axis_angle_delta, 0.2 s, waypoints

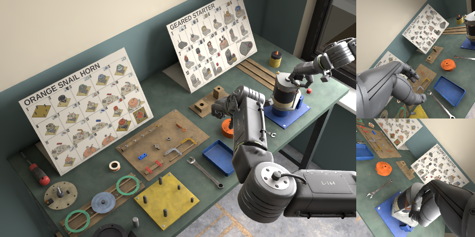R 528 -141 181, -1 -2 -100, 97 26 -1, 0, tips 15 31 90, 15 49 92, 5 37 54, -8 35 48, -18 35 44. L 532 238 272, 0 0 -100, -97 26 0, 37, tips 13 -14 105, 20 -64 105, 6 -64 106, -8 -34 55, -18 -32 50. Base. Camera 22 863 1164, 51 -43 -74, -66 -76 -1

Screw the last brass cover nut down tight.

right position: 0.1 0.0 -0.1; rotation: -0.01 -0.04 -1.00 23.0; thumb: 0.1 0.9 -0.4; index: 0.1 -1.0 -0.6; middle: 0.0 0.0 -0.1; ring: -0.1 0.1 -0.1; little: 0.0 0.0 -0.1
left position: 0.0 0.0 0.0; gripper: 3.7; thumb: 0.1 0.0 0.0; index: 0.0 0.0 0.0; middle: 0.0 0.0 0.0; ring: 0.0 0.0 0.0; little: 0.0 0.0 -0.1
base: 0.0 0.0 0.0
